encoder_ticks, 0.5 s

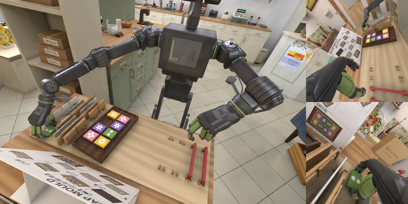R joints 61 46 -57 31 86 -44 -26, 625 -527 24, 0 0 -100, 100 0 0, 54, tips 15 10 125, 24 80 125, 6 79 126, -10 40 66, -22 39 59. L joints 72 36 -48 83 85 -84 -23, 557 155 250, 0 0 -100, -47 88 0, 60, tips 15 -9 125, 24 -84 125, 6 -84 126, -10 -40 66, -21 -39 59. Torso joints 457. Base. Camera 926 52 647, -75 -18 -64, -31 95 10
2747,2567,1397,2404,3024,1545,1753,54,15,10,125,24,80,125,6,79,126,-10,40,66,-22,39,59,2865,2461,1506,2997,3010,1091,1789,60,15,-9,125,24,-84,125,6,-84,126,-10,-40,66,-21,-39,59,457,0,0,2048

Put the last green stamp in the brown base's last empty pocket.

2752,2587,1394,2442,3014,1528,1777,37,16,24,124,23,73,125,6,73,124,-10,40,61,-21,40,56,2865,2461,1507,2998,3010,1091,1790,61,15,-8,125,23,-84,125,6,-85,125,-10,-40,66,-21,-39,59,457,0,0,2048
